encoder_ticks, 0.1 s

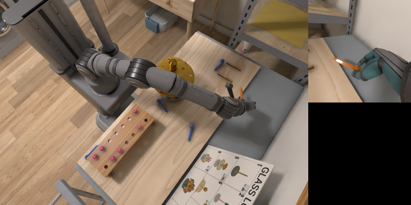R joints -12 63 12 50 33 40 -25, 628 304 53, -24 42 -87, 88 48 -1, 8, tips 13 26 104, 13 54 105, 6 37 53. Torso joints 524. Base. Camera 569 -129 804, -30 24 -92, 77 64 -8
1915,2760,2189,2615,2428,2501,1763,8,13,26,104,13,54,105,6,37,53,524,0,0,2048

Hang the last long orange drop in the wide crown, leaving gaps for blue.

1915,2757,2190,2621,2429,2498,1761,0,14,35,102,14,45,103,6,37,53,524,-28,-2,2048
